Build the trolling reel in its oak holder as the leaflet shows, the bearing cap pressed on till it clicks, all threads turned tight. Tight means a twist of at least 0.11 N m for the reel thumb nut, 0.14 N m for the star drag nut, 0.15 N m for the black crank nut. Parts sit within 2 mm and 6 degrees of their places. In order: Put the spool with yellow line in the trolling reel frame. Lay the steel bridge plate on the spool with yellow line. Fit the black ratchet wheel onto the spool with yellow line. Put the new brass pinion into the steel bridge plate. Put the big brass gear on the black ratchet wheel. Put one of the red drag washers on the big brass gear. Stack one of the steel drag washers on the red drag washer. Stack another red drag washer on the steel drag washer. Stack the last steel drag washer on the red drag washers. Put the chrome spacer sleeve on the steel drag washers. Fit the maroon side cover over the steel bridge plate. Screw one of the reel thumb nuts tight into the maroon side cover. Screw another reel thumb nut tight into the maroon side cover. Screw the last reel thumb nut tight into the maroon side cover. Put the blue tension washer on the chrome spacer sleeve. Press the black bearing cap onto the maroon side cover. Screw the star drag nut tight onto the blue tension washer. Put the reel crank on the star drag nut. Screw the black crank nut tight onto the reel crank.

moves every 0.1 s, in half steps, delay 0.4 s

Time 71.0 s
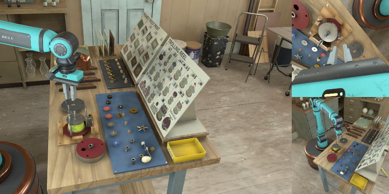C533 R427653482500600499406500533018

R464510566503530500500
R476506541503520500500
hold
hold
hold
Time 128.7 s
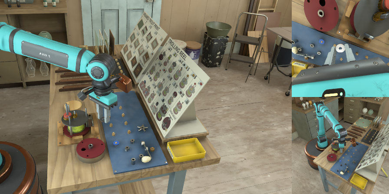C533 R462662462500600499422501563028

R387452511
R407476508
R432496505
R460504503
hold
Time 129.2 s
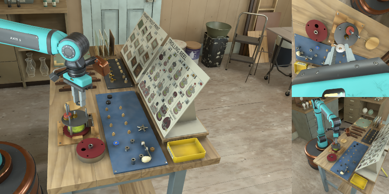C533 R439646464500600500422500563028

R493500501
hold
hold
hold
R497506500
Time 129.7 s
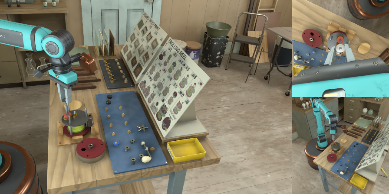C533 R428645465500600500422500563028

R497514500
R496520499
R497522500
R497528500
R497536500
R497548500
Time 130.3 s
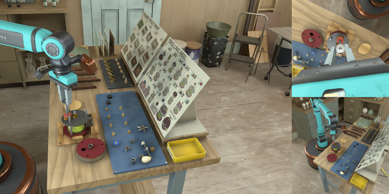C533 R428647465500600500422500563028

R497554500
R497550500
R496538501
R496522501
hold
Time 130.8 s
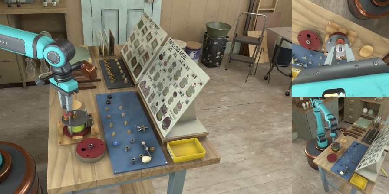C533 R428655465499600500422499563028

hold
hold
R497498500500500500510
hold
hold
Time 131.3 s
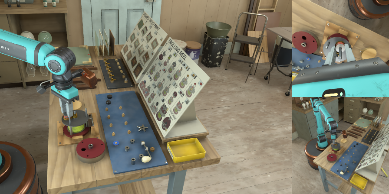C533 R427661465500600500422500563028

hold
R499494501
R499476501
R499454501
R497428500
R499414499
R506422494500498500500
